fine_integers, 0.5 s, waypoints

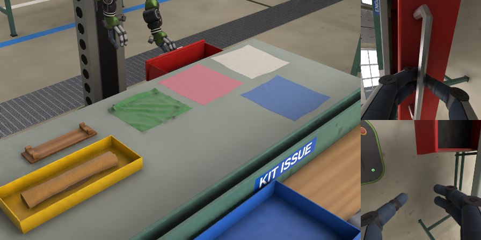R 252 -141 841, 50 1 -87, 87 1 50, 44, tips 0 -31 146, 12 30 147, -12 30 146. L 325 152 733, 91 -1 -42, -42 0 -91, 0, tips 0 4 142, 12 0 143, -12 0 144. Base. Camera 1912 -1353 1724, -60 59 -54, 69 72 2
25169,-14084,84078,19148,19410,5206,4422,0,-3114,14578,1151,3016,14658,-1152,3021,14617,32535,15163,73334,-15160,15315,-9785,0,0,404,14225,1152,1,14334,-1151,50,14360,0,0,0

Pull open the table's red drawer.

25137,-14090,84083,19150,19410,5211,4427,0,-3172,14600,1152,3049,14664,-1151,2994,14611,30750,15322,73478,-15275,15448,-9644,0,0,-2024,12590,1152,1606,13358,-1152,1747,13292,-3,-1,0
